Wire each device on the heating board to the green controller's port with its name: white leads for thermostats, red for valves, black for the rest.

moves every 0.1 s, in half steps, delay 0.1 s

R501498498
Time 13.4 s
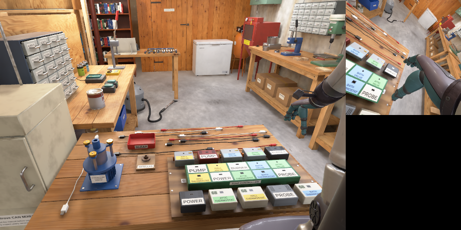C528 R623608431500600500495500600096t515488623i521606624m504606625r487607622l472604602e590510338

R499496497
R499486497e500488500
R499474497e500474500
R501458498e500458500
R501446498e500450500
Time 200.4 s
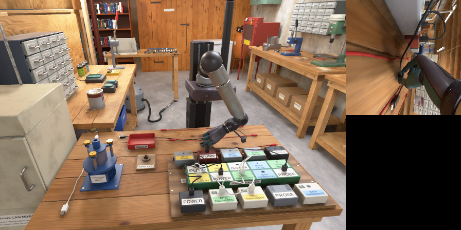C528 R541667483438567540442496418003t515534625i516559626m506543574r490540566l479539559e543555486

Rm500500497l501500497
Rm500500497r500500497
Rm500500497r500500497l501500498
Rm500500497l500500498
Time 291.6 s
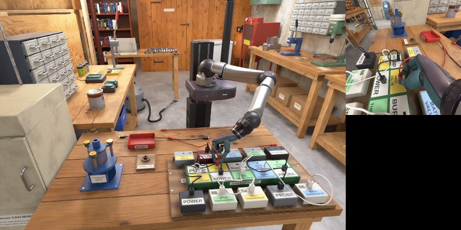C528 R547650428476578441406498535002t515534624i516557625m506545563r490543557l478542552e629589524

Rt500494500i499508500l501498506
Rm500501505r500500504
Rt500498500i500502500r500500502l500500502
Rm500500502
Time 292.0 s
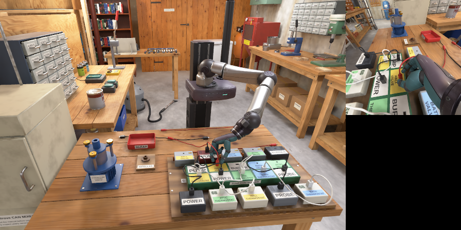C528 R547651428476578442407498535011t515528624i515566625m506544573r490540565l478539559e629589524

R500490506i500499500
R504474517
R504450532506496502500
R501424546513490505500
R489408556526480510500
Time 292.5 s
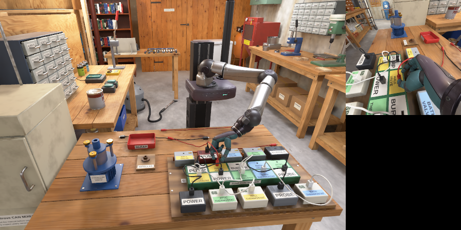C528 R548647430476578442406498535011t515528624i515565625m506544574r490540566l478539560e630587527

R472400560539470516500e511420532
R453404563549462522500e505432526
R440414569553460523500e502442522
R430432578555458524500e499444519
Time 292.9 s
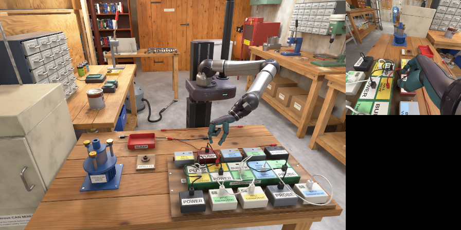C528 R545631441478586455403485518011t515528624i515565625m506544574r490540566l478539560e632573532

R425452586555458524500e496448516
R420474593555458524500e494456510
R417486594555458524500e490452504
R417496594555458524500e484450496
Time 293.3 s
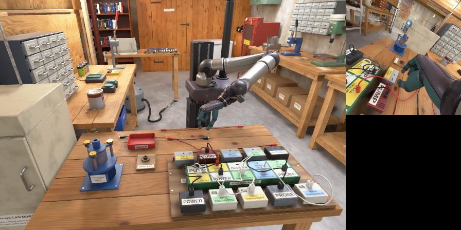C528 R532622455474594478405471487011t515528624i515565625m506544574r490540566l478539560e632564535

R417500594554458526500e474436490
R417510594554458526500e464426481
R419520595553458523500e452424470
R423536590553458523500e444436456
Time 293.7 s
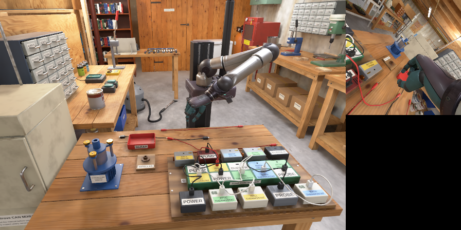C528 R518622472463593501417467454011t515528624i515565625m506544574r490540566l478539560e628553533

R429554586555458524500e445460439
R437574576555458524500e448496421
R445592567555458524500e455538409
R453600559551460523500e470576408
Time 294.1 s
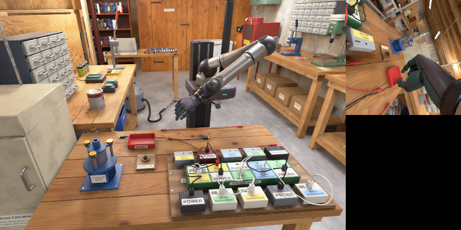C528 R505630488448583519437477426011t515528624i515565625m506544574r490540566l478539560e618544524

R458596550548464521500e484606421
R468588541539470516500e496614440
R477580530528478511500
R486568518517486507500
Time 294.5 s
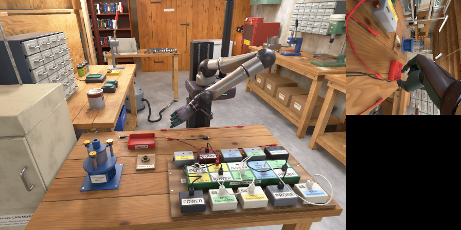C528 R498646497432568528457494410011t515528624i515565625m506544574r490540566l478539560e615560510

R492552510
R496534505
R497518503
R497508501
